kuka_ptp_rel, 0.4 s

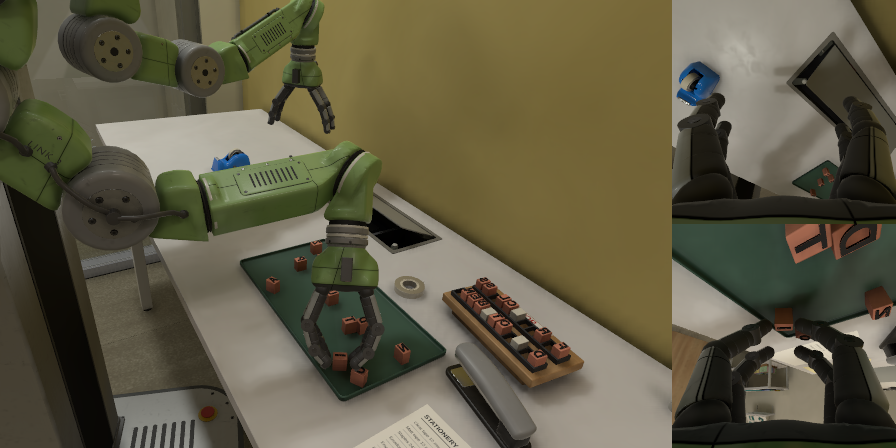R joints -13 -36 66 65 21 -138 72, 366 -257 39, -12 -53 -84, 97 -22 0, 24, tips 18 -20 146, 18 20 147, -18 20 147, -18 -20 147. L joints 34 -21 82 53 116 153 -129, 409 421 162, 0 0 -100, 86 -50 0, 126, tips 18 74 147, 18 -74 147, -18 -74 147, -18 74 147. Torso joints 688. Base. Camera 233 -716 504, 21 85 -48, 98 -21 6

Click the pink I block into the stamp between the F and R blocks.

R: PTP_REL {A1 0.12, A2 0.26, A3 -0.21, A4 -0.21, A5 -0.15, A6 0.18, A7 -0.16}
R: GRIP(2.5)
R: SET_thumb({thumb_x 0.0, thumb_y 3.0, thumb_z -0.9})
R: SET_index({index_x 0.0, index_y -5.4, index_z -2.3})
R: SET_middle({middle_x 0.0, middle_y -5.5, middle_z -2.0})
R: SET_ring({ring_x 0.0, ring_y 4.3, ring_z -2.0})
